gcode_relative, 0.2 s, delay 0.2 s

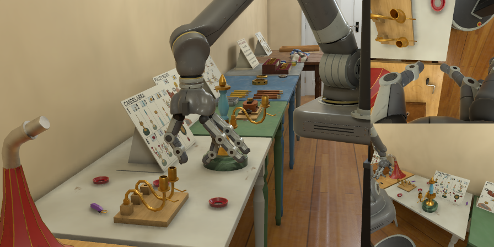R 267 511 1012, 0 0 -100, -94 -33 0, 38, tips 0 -32 176, 30 124 157, 0 29 178, -30 122 159. Base. Camera -399 1432 1374, 58 -78 -24, -81 -59 -5

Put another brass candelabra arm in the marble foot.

G91 G1 X0.0 Y0.0 Z0.0 A0.0 B0.0 C0.0 S37.6
M100 (base) 39.3 0.0 0.1
